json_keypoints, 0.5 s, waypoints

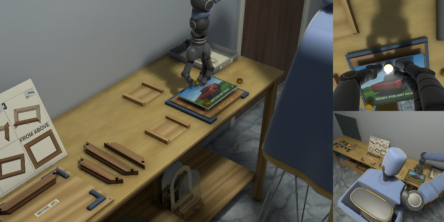R 680 -182 69, 1 0 -100, -25 -97 0, 30, tips 0 -27 176, 15 26 178, -15 26 178. Base. Camera -494 1402 1253, 53 -63 -56, -76 -65 0
{"arm": {"points": [679.3, -182.1, 189.1, 686.6, -157.9, 69.1, 674.1, -206.7, 69.1], "thumb": [0.0, -27.0, 176.4], "index": [15.2, 26.0, 178.5], "middle": [-15.2, 25.6, 178.1]}, "base": [0.0, 0.0, 0.000]}

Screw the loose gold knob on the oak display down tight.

{"arm": {"points": [680.1, -183.5, 190.3, 664.4, -163.5, 70.3, 697.2, -201.9, 70.2], "thumb": [0.0, -27.2, 176.4], "index": [15.2, 26.4, 178.4], "middle": [-15.2, 25.9, 178.0]}, "base": [-0.1, 0.0, 0.000]}
